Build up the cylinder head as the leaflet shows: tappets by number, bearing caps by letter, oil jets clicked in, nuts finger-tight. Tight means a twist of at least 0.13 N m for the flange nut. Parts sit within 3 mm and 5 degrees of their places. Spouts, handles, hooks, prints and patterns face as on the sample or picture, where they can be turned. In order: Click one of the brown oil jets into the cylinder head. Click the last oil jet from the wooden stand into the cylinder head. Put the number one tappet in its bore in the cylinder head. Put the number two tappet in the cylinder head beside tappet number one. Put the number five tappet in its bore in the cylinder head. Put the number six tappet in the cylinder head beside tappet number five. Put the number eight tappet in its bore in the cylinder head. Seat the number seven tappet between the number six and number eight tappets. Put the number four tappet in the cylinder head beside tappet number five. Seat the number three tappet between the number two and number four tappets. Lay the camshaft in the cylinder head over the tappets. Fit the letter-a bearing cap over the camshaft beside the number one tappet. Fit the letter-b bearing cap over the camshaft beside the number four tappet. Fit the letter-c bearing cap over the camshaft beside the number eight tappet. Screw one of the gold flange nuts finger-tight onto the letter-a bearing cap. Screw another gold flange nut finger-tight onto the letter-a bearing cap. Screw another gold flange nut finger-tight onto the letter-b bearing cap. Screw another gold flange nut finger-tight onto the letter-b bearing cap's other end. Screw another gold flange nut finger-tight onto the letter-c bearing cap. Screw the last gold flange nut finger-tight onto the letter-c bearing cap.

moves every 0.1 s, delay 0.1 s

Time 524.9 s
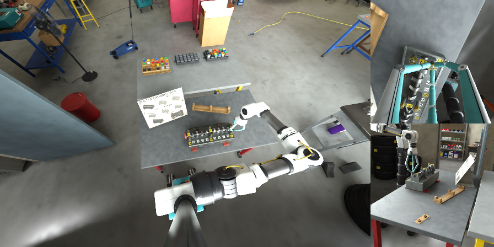C563 R603738360500600500488500401012t500488699i511506699m489506699e639647280

R498499499500575500500t500515495i482491492m517488492e501505500
R498499499500575500500
R498499499500575500500
R498499499500575500500
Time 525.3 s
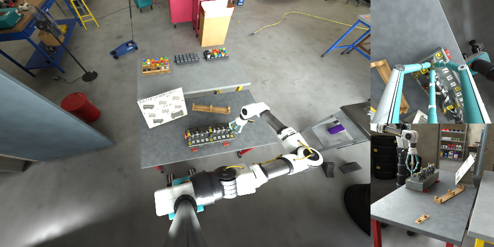C563 R603738360500600500417500444012t500488699i511506699m489506699e639648280

R498499499500575500500
R498499499500575500500
R499499499500575500500
R499499499500571500500
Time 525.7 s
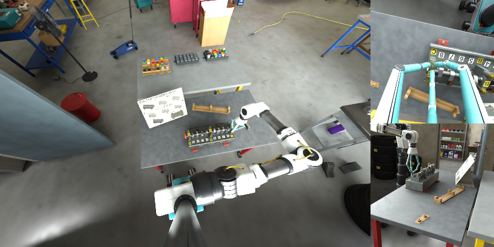C563 R603738360500600500403500525012t500488699i511506699m489506699e639648280

R499499499500551500500
R499499499500528500500
hold
hold
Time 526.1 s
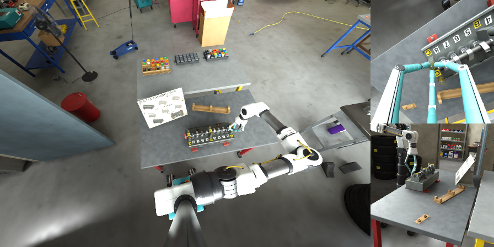C563 R603738360500600500437500578012t500488699i511506699m489506699e639648280

hold
hold
R499499499500499500500t500507498i491495497m509494497
R498499499500498500500t500501500i500500501m500500501
R498499499500495500500t500499500i501500500m499500500
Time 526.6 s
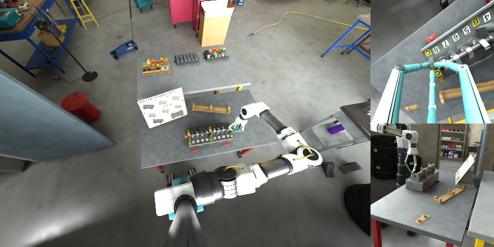C563 R603738360500600500439500579012t500488699i511506699m489506699e639648281

R499499499500488500500t500498500i501501500m499501500
R499499499500468500500i502501499m499501499
R499499499500447500500t500498500i502501500m498501500
R499498499500431500500t500497500i502501500m498501500
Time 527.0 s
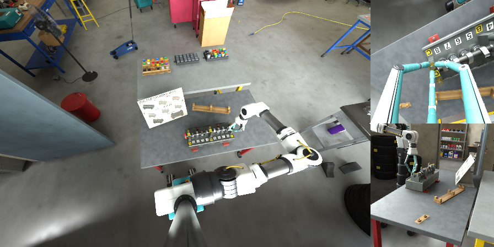C563 R603738360500600500424500565017t500485699i513507699m487507699e639648281

R499498499500425500500
R499498499500422500500
R499498498500422500500i501501500m499501500
R499498498500422500500t500499500
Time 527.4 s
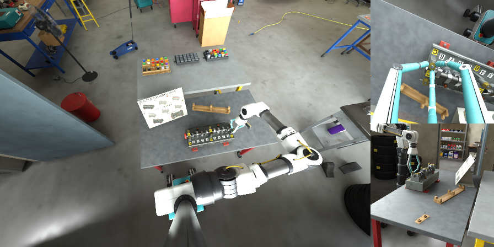C563 R603738360500600500401500486021t500482699i515508699m485508699e639648281

R499498498500422500500m499501500
R499499499500421500500i501501500
R499499499500421500500
R499499499500421500500
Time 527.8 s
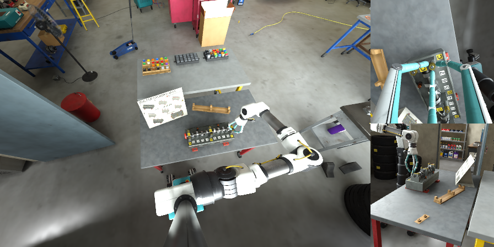C563 R603738360500600500449500414024t500482700i516509699m484509699e639648280

R499498499500422500500
R499498499500422500500
R499498499501426500500
R499499499501446500500
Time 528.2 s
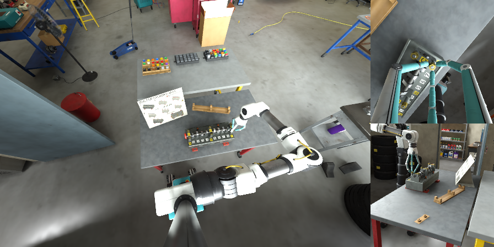C563 R603738360500600500535500406024t500482700i516509699m484509699e639648281

R499499498500470500500
hold
R499498499500497500500
hold
